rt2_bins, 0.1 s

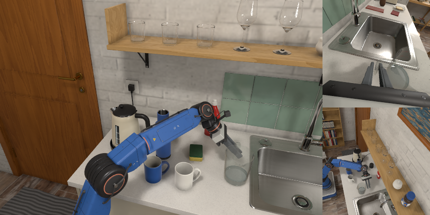R 909 -671 978, 3 -69 -72, -100 -9 5, 18. Camera -63 -604 1751, 83 26 -50, 30 -95 -1

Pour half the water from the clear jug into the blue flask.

0 128 128 128 128 128 128 198
